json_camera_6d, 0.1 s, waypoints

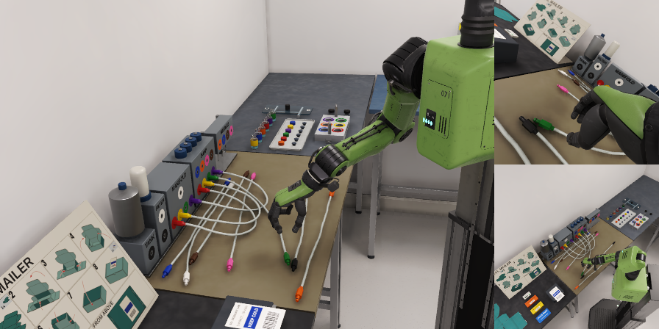R 109 173 1449, -4 92 38, -100 -4 0, 26, tips 15 26 125, 24 67 125, 7 67 125, -10 40 66. Base. Camera 1720, -6 -90 -43
{"arm": {"position": [0.109, 0.173, 1.449], "rotation": [-0.012, 0.379, -0.925, -0.999, -0.038, -0.003], "gripper": 0.026, "thumb": [0.015, 0.026, 0.125], "index": [0.024, 0.067, 0.125], "middle": [0.007, 0.067, 0.125], "ring": [-0.010, 0.040, 0.066]}, "base": [0.000, 0.000, 0.000]}

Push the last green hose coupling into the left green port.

{"arm": {"position": [0.108, 0.172, 1.450], "rotation": [-0.015, 0.384, -0.923, -0.999, -0.038, 0.001], "gripper": 0.027, "thumb": [0.015, 0.025, 0.125], "index": [0.024, 0.068, 0.126], "middle": [0.007, 0.067, 0.125], "ring": [-0.010, 0.040, 0.065]}, "base": [-0.017, 0.000, 0.049]}
